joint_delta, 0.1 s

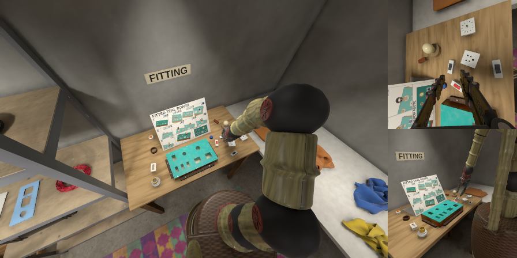R joints 9 2 40 113 0 -3 -118, 551 -84 112, 45 -7 -89, -85 -35 -40, 41. Torso joints 262. Base. Camera 46 185 909, 59 -5 -80, -8 -100 0

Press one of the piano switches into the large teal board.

R508504551505511355479500 B500500500
